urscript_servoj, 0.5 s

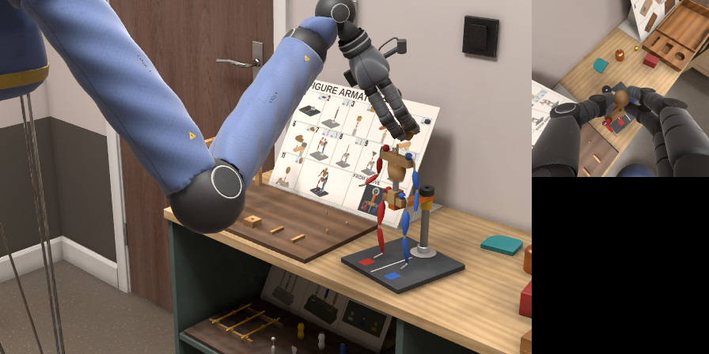R joints 16 36 -19 115 46 -105 112, 759 -474 320, 42 -34 -84, -70 -71 -6, 16, tips 0 -20 176, 15 19 178, -15 17 178. Torso joints 921. Base. Camera -439 -1601 825, 56 75 -35, 80 -61 -1
servoj([0.2811, 0.6211, -0.3292, 2.0131, 0.7945, -1.8397, 1.9488])
rq_move(228)
set_thumb([0.000, -0.020, 0.176])
set_index([0.015, 0.019, 0.178])
set_middle([-0.015, 0.017, 0.178])
set_torso([0.921])
set_base([0.000, 0.000, 0.0000])

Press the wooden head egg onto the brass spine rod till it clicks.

servoj([0.2680, 0.6394, -0.3621, 2.0387, 0.7895, -1.8367, 1.9865])
rq_move(254)
set_thumb([0.000, -0.004, 0.170])
set_index([0.015, 0.004, 0.173])
set_middle([-0.015, 0.006, 0.173])
set_base([0.000, 0.000, -0.0001])
